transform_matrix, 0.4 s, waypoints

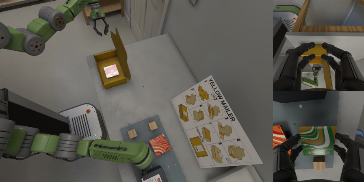R 468 -396 46, 0 -1 -100, -100 5 0, 85, tips 18 -53 148, 18 49 147, -18 48 147, -18 -52 147. L 513 414 113, -1 -57 -82, 100 -2 0, 16, tips 18 16 146, 18 -16 146, -18 -16 147, -18 16 147. Base. Camera 447 -361 885, 16 34 -93, 93 -36 3
right matrix: -0.047 -0.999 0.005 0.468 -0.999 0.047 -0.006 -0.396 0.005 -0.005 -1.000 0.046; gripper: 0.085; thumb: 0.018 -0.053 0.148; index: 0.018 0.049 0.147; middle: -0.018 0.048 0.147; ring: -0.018 -0.052 0.147
left matrix: 0.019 1.000 -0.013 0.513 0.821 -0.023 -0.570 0.414 -0.570 0.000 -0.822 0.113; gripper: 0.016; thumb: 0.018 0.016 0.146; index: 0.018 -0.016 0.146; middle: -0.018 -0.016 0.147; ring: -0.018 0.016 0.147
base: 0.000 0.000 0.000

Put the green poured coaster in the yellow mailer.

right matrix: -0.047 -0.999 0.004 0.468 -0.999 0.047 -0.005 -0.396 0.005 -0.005 -1.000 0.062; gripper: 0.069; thumb: 0.018 -0.039 0.148; index: 0.018 0.023 0.145; middle: -0.018 0.022 0.144; ring: -0.018 -0.022 0.145
left matrix: 0.019 1.000 -0.013 0.513 0.821 -0.023 -0.570 0.414 -0.570 0.001 -0.821 0.113; thumb: 0.019 0.015 0.146; index: 0.018 -0.015 0.146; ring: -0.018 0.017 0.146
